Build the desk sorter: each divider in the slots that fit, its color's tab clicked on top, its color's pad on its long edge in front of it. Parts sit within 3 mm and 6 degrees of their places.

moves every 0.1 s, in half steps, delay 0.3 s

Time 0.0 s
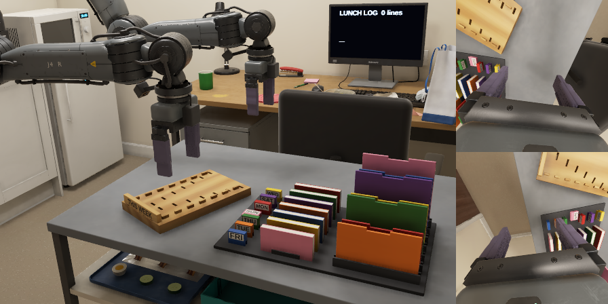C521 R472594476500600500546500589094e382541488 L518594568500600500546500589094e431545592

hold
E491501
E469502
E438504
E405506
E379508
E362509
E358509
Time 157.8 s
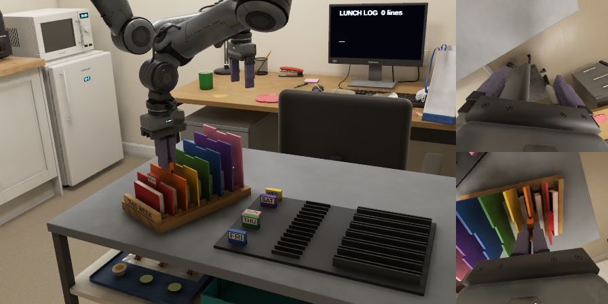C521 R458614523500600500424500435011e515518484 L508594641500600500459500591094e435544588

R496506498
R496506496
R498506498
R500506500
R500508500
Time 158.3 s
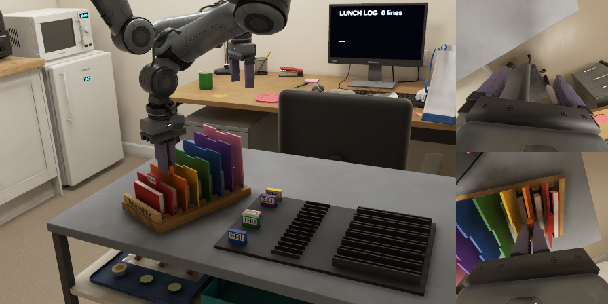C521 R458616523500600500424500435011e514519483 L508594641500600500459500591094e435544588

R500510498
R500514498
R502518496
R502522496
R500500500
hold
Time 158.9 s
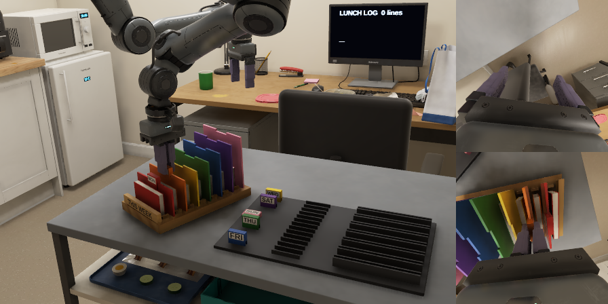C521 R458617523500600500424500435011e514519483 L508594641500600500459500591094e435544588

hold
hold
hold
hold
R500500500500500500513
R502500502
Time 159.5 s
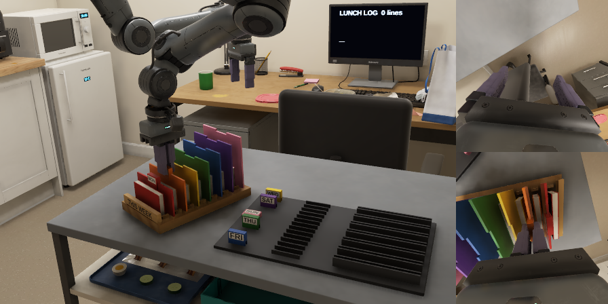C521 R458617523500600500424500435011e514520483 L508594641500600500459500591094e435545588

hold
hold
hold
hold
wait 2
R500498500 L500498500
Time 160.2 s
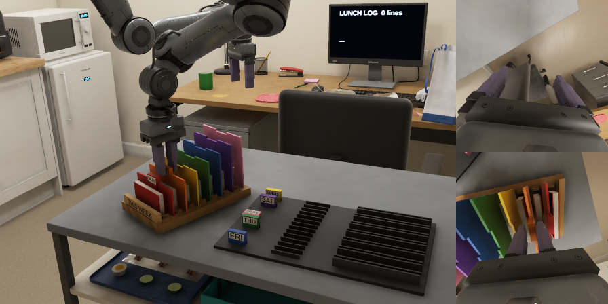C521 R458617523500600500424500435024e514519483 L508594641500600500459500591094e435544588

R500486500e500484498 L500486500e500484500
R500468500e500466498 L500468500e500466500
R500458500e500456500 L502458500e500456500
R500462500e500460500 L500462500e500458500
R500472500e500470500 L500472500e500468500
R500486500 L500486500
hold
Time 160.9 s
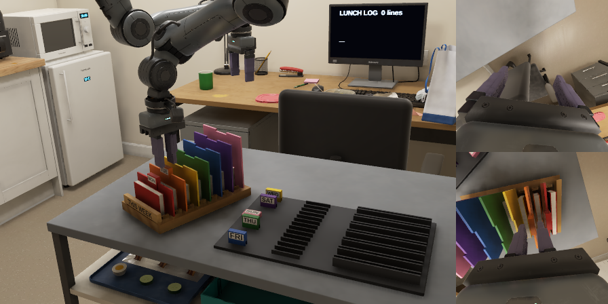C521 R458611523500600500424500435024e514513483 L508588641500600500459500591094e435538588

L498500500
R500500500
hold
R500500498
R508500492
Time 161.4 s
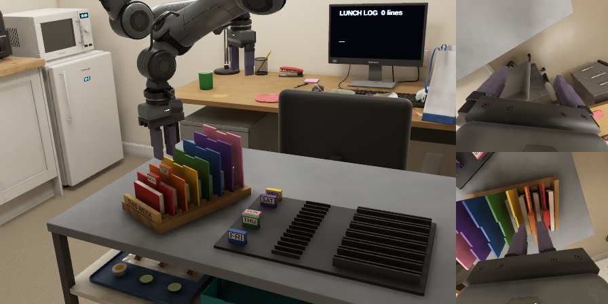C521 R458607523500600500424500435024e514510483 L508584641500600500459500591094e435535588

R517500483
R533500469500498500500
R550500458500494502500
R570502453500490500500
R584504457500486500500e542458440
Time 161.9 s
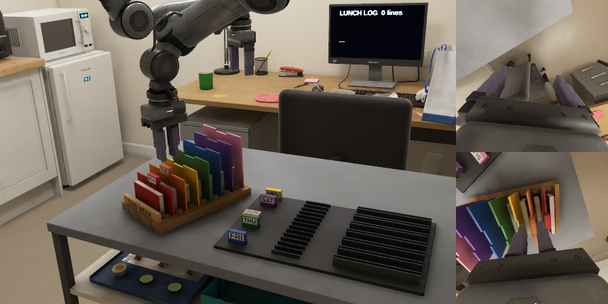C521 R460607520500600500424500435024e515509481 L508584641500600500459500591094e435535588

R589506479500484500500e536454457
R594506504500484500500e527460475
R593508530500484500500e518468497
R592510544500482500500e509476514
R592510552500482500500e505478524
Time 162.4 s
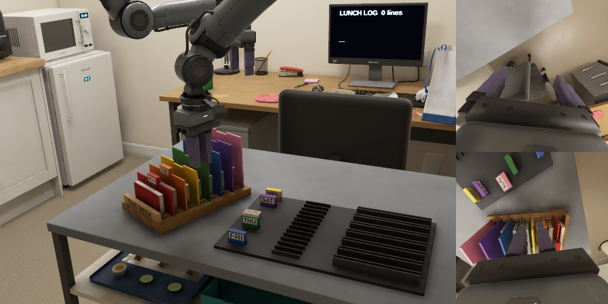C521 R482609511500600500432500427024e526500467 L508584641500600500459500591094e435534588

R592510550500484500500e501484528
R590516541500484500500e499490526
R587524529500484500500e495498526
R571542519500484500500e485518519
R554556510500486500500e475540513
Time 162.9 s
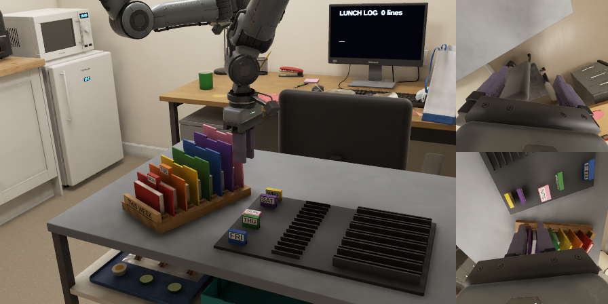C521 R505611522500600500443500418024e528493470 L508584641500600500459500591094e435534588

R528564503500490500500
R514558501
R504542500
R502526500
R500512500e492514496
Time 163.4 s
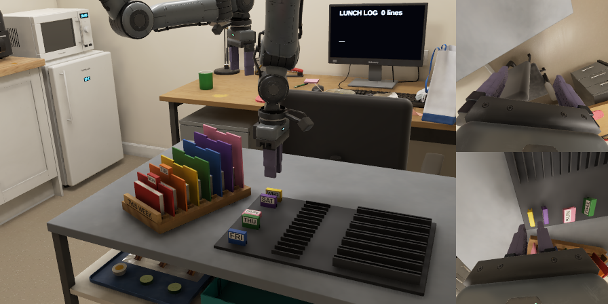C521 R522625527499600499455499410024e523500476 L508584641500600500459500591094e435534588

R500504500
hold
hold
hold
R500506498
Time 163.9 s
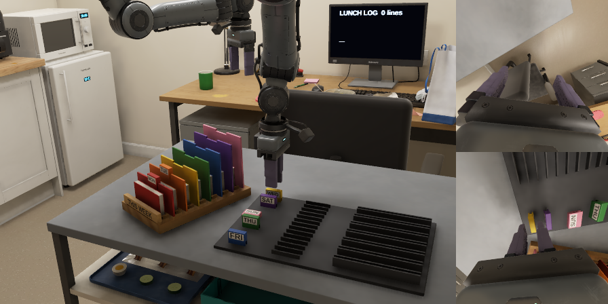C521 R523630527499600499455499411024e520505477 L508584641500600500459500591094e435534588

R500516496
R498526498502500498500
R498532500502502498476
R500526498
R500516500500500500500
R502508500
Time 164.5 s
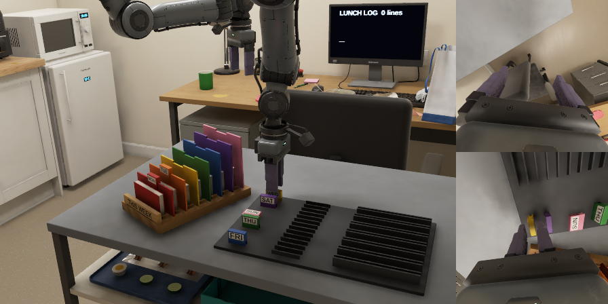C521 R523633526500600500455500411024e518507478 L508584641500600500459500591094e435534588

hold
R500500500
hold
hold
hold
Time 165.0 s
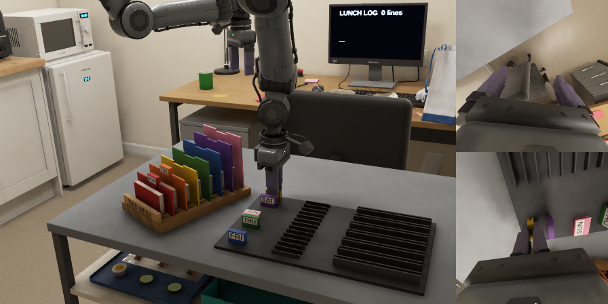C521 R523637526500600500455500411011e515510479 L508584641500600500459500591094e435534588

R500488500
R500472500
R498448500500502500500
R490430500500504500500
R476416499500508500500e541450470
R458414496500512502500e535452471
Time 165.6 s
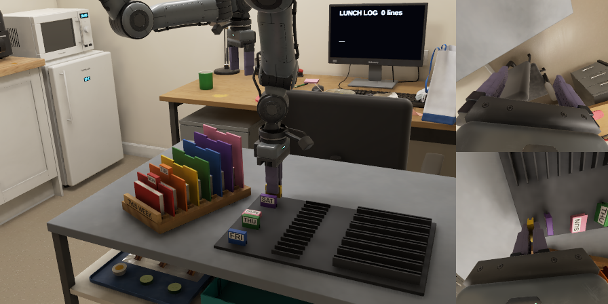C521 R523633526500600500455500411011e517508478 L508584641500600500459500591094e435534588

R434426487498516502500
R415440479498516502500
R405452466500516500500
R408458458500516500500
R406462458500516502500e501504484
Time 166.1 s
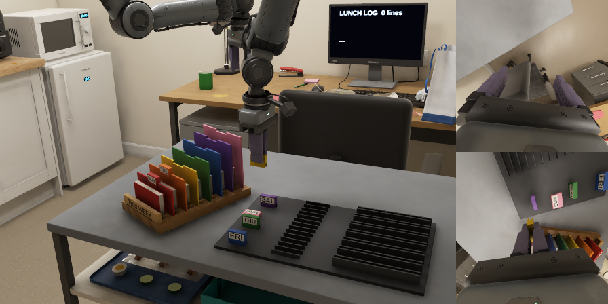C521 R511612524500600500445500416011e527497469 L508584641500600500459500591094e435534588

R405464470500516502500
R406470496498516500500
R407482522498516500500
R414500547500516500500
R426516557500514500500
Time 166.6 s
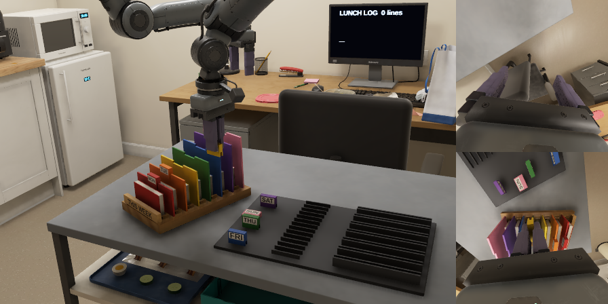C521 R485600515500600501433501426011e528497463 L508584641500600500459500591094e435534588

R446532548500512500500
R467542533500508500500e467526537
R485538515500504500500
R496526508
R500514500
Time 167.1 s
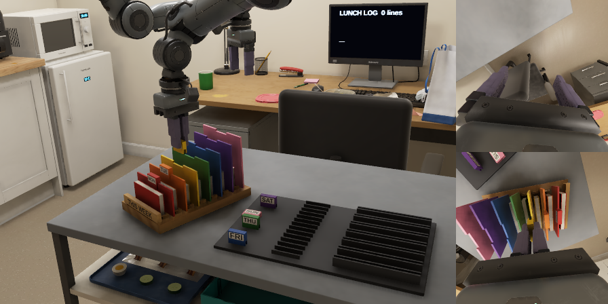C521 R466604527500600500424500435011e517507479 L508584641500600500459500591094e435534588

hold
hold
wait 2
R500502500
R502506500
R502508498500502502500
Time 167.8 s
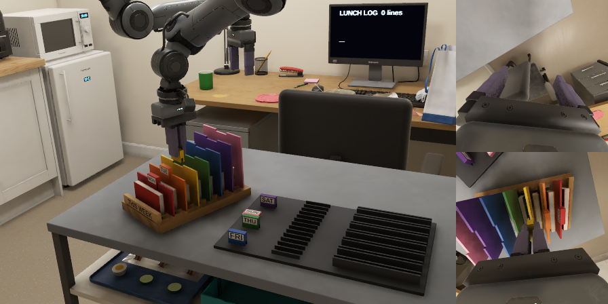C521 R465609528501600500424500436011e514510482 L508584641500600500459500591094e435534588

R500510498
R500510500
R498510500 L500500500
R500510500
R502510500
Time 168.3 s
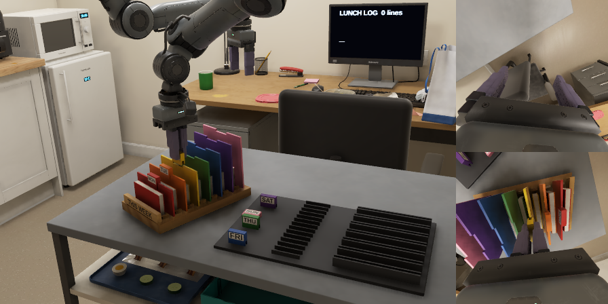C521 R465611528500600500423500436011e514511481 L508584641500600500459500591094e435534588

R500510500
R500510500
R500510500
R500508498
R500510496
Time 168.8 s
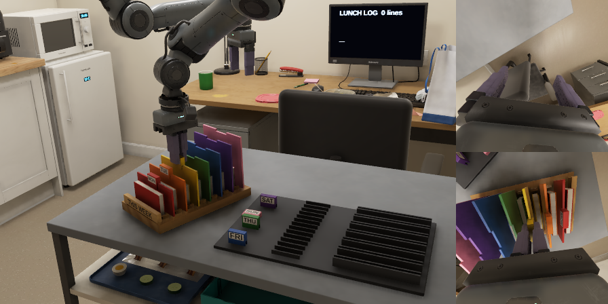C521 R465614528500600500423500436011e513512481 L508584641500600500459500591094e435534588

R500514496
R500518494
R500522494
R498500500500500500500
hold
R500500500
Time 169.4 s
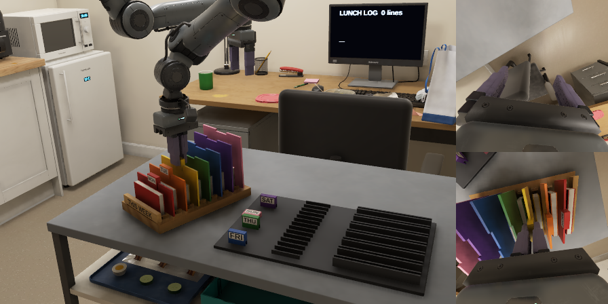C521 R465614528500600500423500436011e513512480 L508584641500600500459500591094e435534588

hold
hold
hold
R500500500500500500513
hold
hold
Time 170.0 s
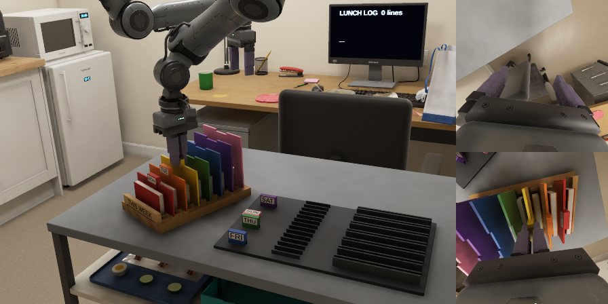C521 R465614528500600500423500436011e513512480 L508584641500600500459500591094e435534588

hold
hold
hold
R500488500
R502476498
R506468494500498498500
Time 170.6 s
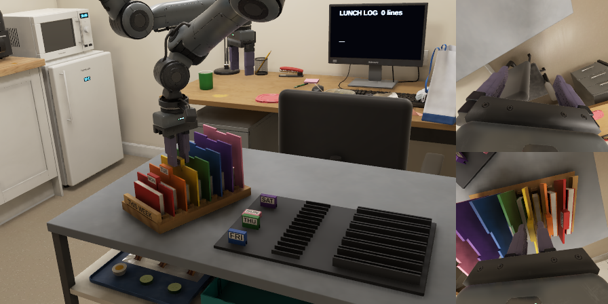C521 R465614528500600500423500436024e513512480 L508584641500600500459500591094e435534588

R513466486500494498500
R527472469500490500500
R544484450500486500500
R560498436498482500500e542466438
R567510432498480500500e541464430
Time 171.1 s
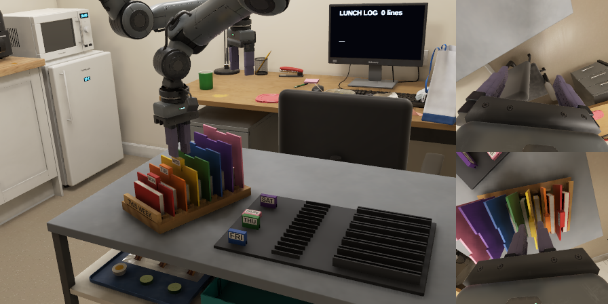C521 R466608527500600501424501435024e516510479 L508584641500600500459500591094e435534588

R572526437500480500500e531472427
R574540443500480502500e521480433
R576550451500480500500e514484446
R574554459500480500500
R570552459500482500500e500502456
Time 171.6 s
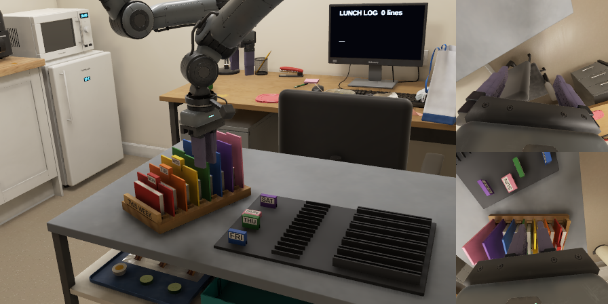C521 R482609511500600500436500423024e526502462 L508584641500600500459500591094e435534588

R564546458500484500500e494510452
R549544462500486500500e493512466
R535540475502488500500e491514478
R519530487e489518484
R506520494e488518490
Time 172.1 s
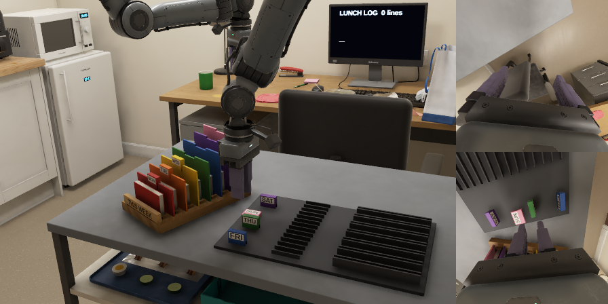C521 R503623497500600500452500412024e527501449 L508584641500600500459500591094e435534588

R500512498
hold
hold
hold
hold
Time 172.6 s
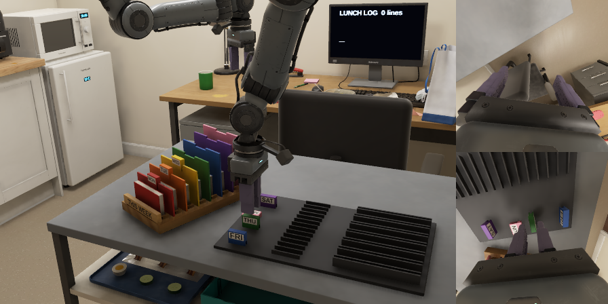C521 R507630495500600501455500410024e524505445 L508584641500600500459500591094e435534588

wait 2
R500508500
R500516498
R498526498498502500500
R498532500500502500476
R500528502
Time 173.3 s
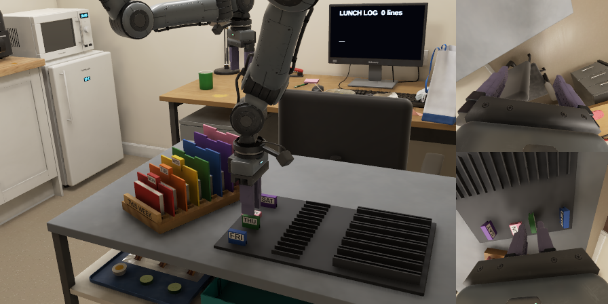C521 R507631494500600500455500411024e524505446 L508584641500600500459500591094e435534588

R500518498
hold
hold
R500500500
hold
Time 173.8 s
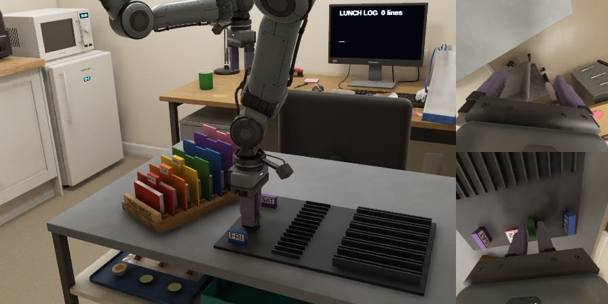C521 R507637494500600500455500411017e521509448 L508584641500600500459500591094e435534588

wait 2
R500490500
R500476502
R498456504500502500500
R492440508498504500500
R481430523498510500500
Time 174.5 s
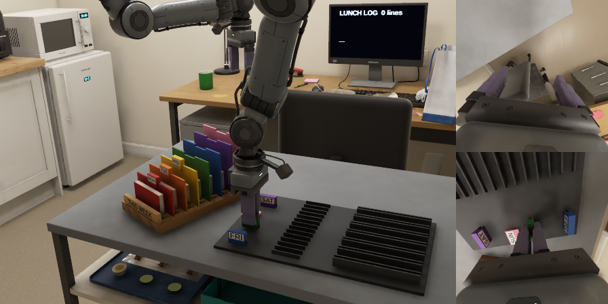C521 R506637494500600500455500411011e522509447 L508584641500600500459500591094e435534588

R466426539500516500500e514478511
R454430552500518500500
R448436560500518500500
R444440562500518500500
R444442562500518500500
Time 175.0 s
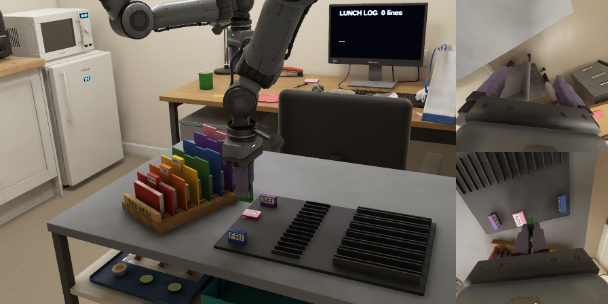C521 R503622498500600500449500414011e526502445 L508584641500600500459500591094e435534588

R441450568500518502500e491508574
R437464574500518502500e483512585
R437480574500518500500
R439496570500516500500
R452508558500514500500
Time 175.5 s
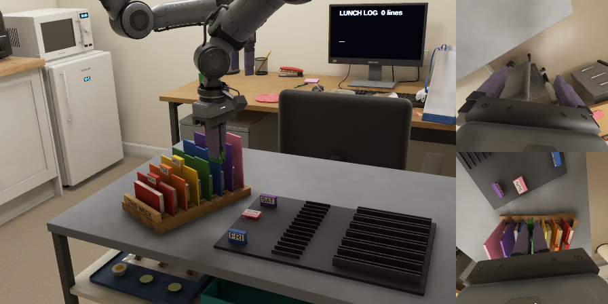C521 R489605514500600501435501424011e525503460 L508584641500600500459500591094e435534588

R464516543500512500500
R479520523
R490518510500502500500
R498512502
hold
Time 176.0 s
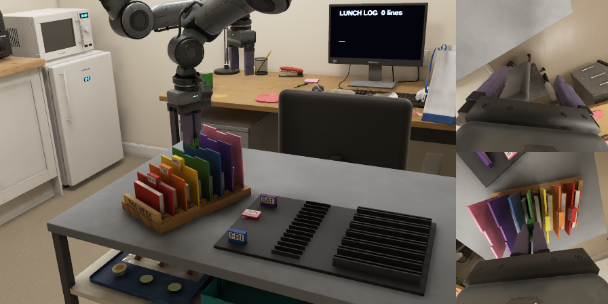C521 R473603533500600500424500435011e516509478 L508584641500600500459500591094e435534588

R500500500
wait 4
R500502500
R500506500
R500510500
R500510500
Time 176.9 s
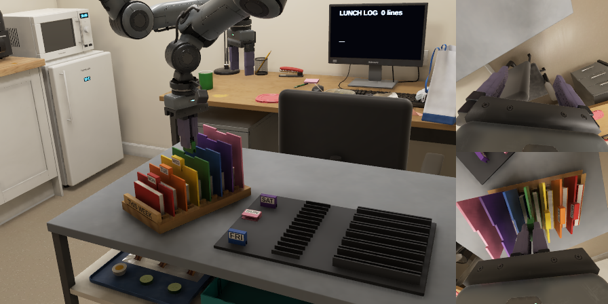C521 R471606534500600500423500436011e514511480 L508584641500600500459500591094e435534588

R500510500
R500510500
R500510500
R500510500
R500510500
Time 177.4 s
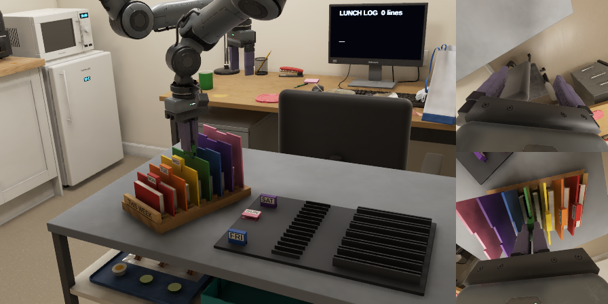C521 R472608534500600500423500436011e514512480 L508584641500600500459500591094e435534588

R500510500
R500510500
R500510498
R500512498
R500516496500502500500
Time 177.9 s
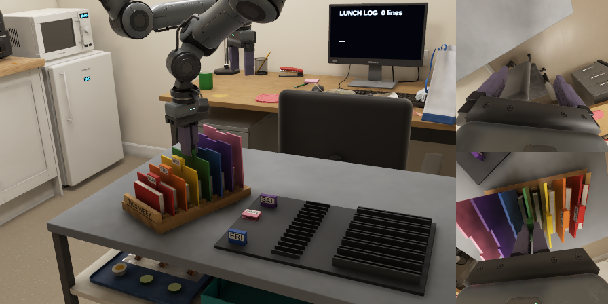C521 R471611534500600500424500436011e513513479 L508584641500600500459500591094e435534588

R498518494
R500522494
R498500500500500500500
hold
hold
hold
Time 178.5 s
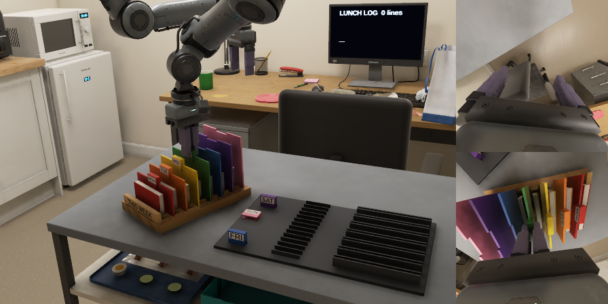C521 R472611535500600500423500436011e513513479 L508584641500600500459500591094e435534588

hold
hold
R502500500500500500513
hold
hold
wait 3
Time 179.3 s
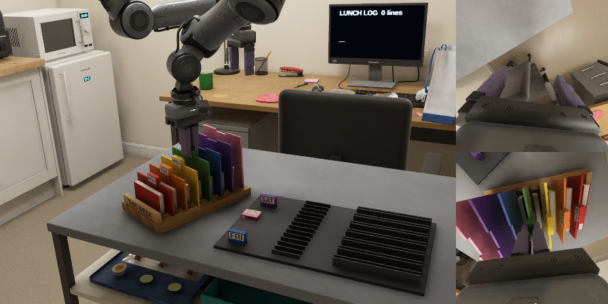C521 R471611534500600500423500436011e513513479 L508584641500600500459500591094e435534588

hold
hold
R500488500
R500474498
R506464492500498500500
R517464481500494500500
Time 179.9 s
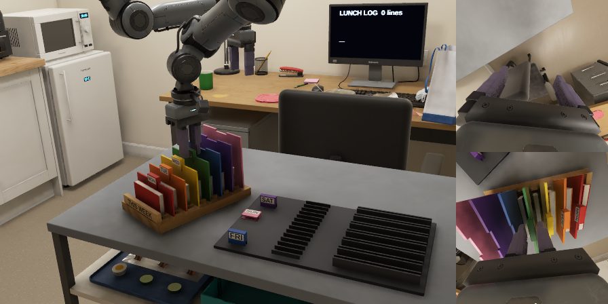C521 R472611534500600500423500436024e513513479 L508584641500600500459500591094e435534588

R532476457500490500500
R542492436500486500500
R549512420500482500500
R549528410500480500500e527480415
R544540406500480500500e521480415
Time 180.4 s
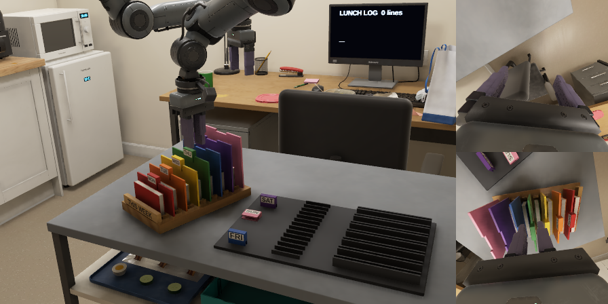C521 R477603528500600501427500431024e518509474 L508584641500600500459500591094e435534588

R540546405500482500500
R536548405500482500500
R536548407500480500500
R535548409500480500500
R535546415500482500500e498486446
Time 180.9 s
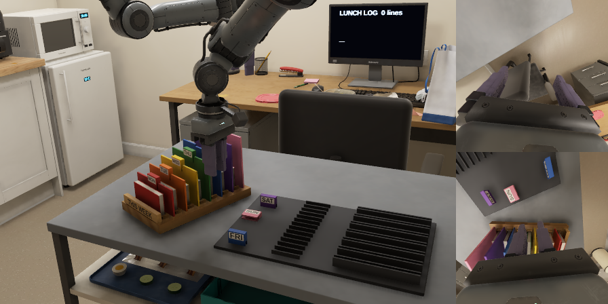C521 R489613503500600500441500420024e525505451 L508584641500600500459500591094e435534588

R531544433500486500500e494494458
R524542453500490500500e483510461
R511534470500494500500e483516475
R504524488e490512492
R502512500
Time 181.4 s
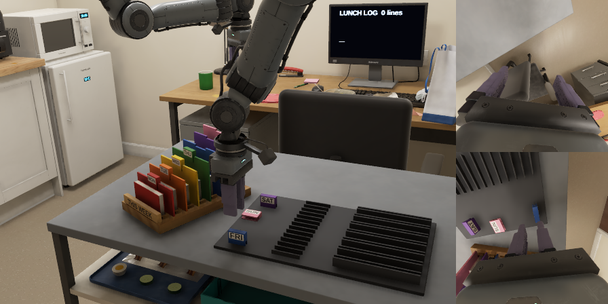C521 R498625481500600500454500411024e524502433 L508584641500600500459500591094e435534588

hold
R500500500
hold
hold
hold
hold
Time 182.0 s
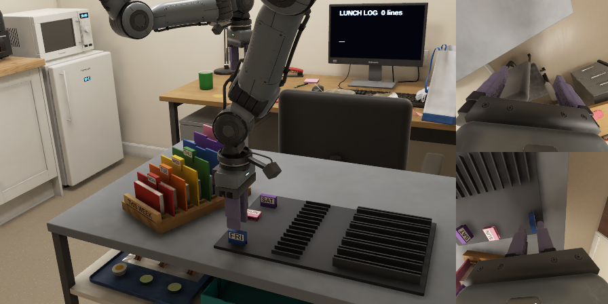C521 R499630478500600500456500410024e521505430 L508584641500600500459500591094e435534588

R500508498
R500516498
R498526498
R500532498500500500476
R500528500
R500518500
hold
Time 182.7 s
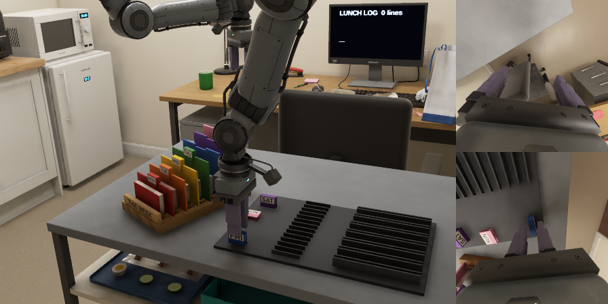C521 R499634478500600500456500410024e520506431 L508584641500600500459500591094e435534588

R500502500
hold
hold
hold
hold
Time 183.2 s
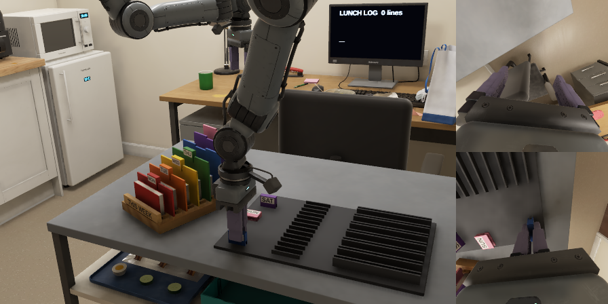C521 R499637478500600500456500410011e519509433 L508584641500600500459500591094e435534588

R500488500
R498472504500502500500
R495452516500506500500
R491438532500508500500
R482434557500514500500e515486523
R475436577498520500500
R471438589500520500500
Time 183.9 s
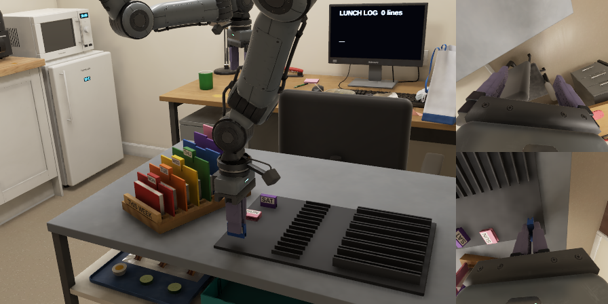C521 R498631480500600500454500411011e520506431 L508584641500600500459500591094e435534588

R469442591500520500500
R471442589500520500500e503510578
R470440593500522500500e503506584
R470444593500522500500e497506590
R468450595498520502500
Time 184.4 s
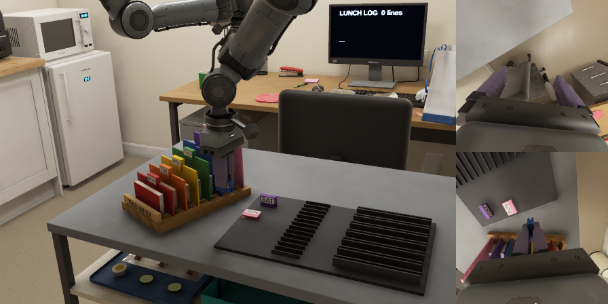C521 R492614500500600500440501420011e523506442 L508584641500600500459500591094e435534588

R466462597500518502500e488494604
R468476595500514500500e484484605
R475496581500508500500e477494587
R480512563e474506561
R487520536
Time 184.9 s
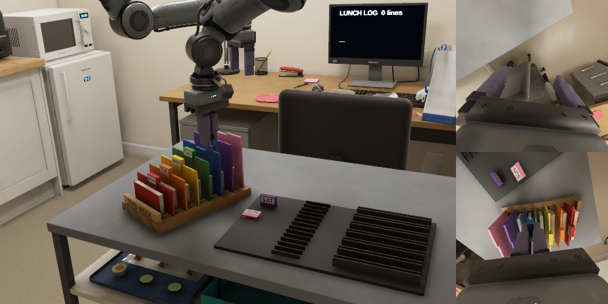C521 R483600526499600500426500433011e522507467 L508584641500600500459500591094e435534588

R495520516
R500512504
hold
hold
hold
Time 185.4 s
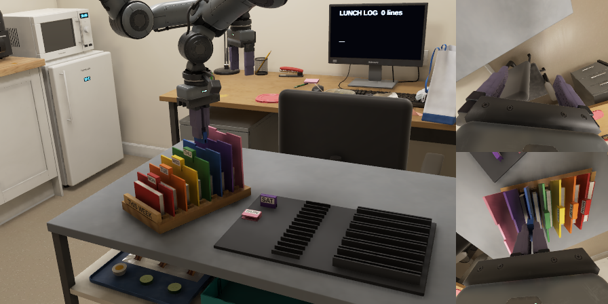C521 R479602540500600500423500436011e516507482 L508584641500600500459500591094e435534588

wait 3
R500504500
R498508500
R498510500
R500510500
R500510500
